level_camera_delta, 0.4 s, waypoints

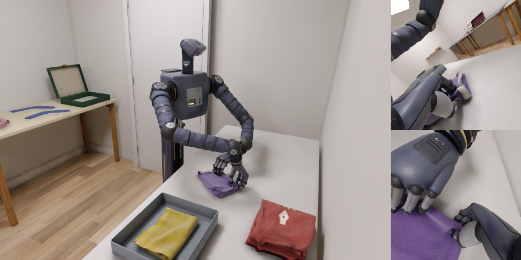R 204 722 1093, -32 93 -18, 82 37 44, 6, tips 17 41 122, 21 63 125, 4 62 125, -13 59 122, -28 60 110. L 140 723 1218, -32 93 -19, 81 38 46, 6, tips 17 -43 120, 21 -64 126, 4 -63 125, -13 -60 122, -27 -61 110. Base. Camera 742, 1 36 93, 100 -2 0

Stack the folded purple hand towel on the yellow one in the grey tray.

R498496498501501500494t501522490i499483494m501492497r501498500l500498500 L497497500501500500494t501481492i499518494m501509497r500503499l500501500 B500500500
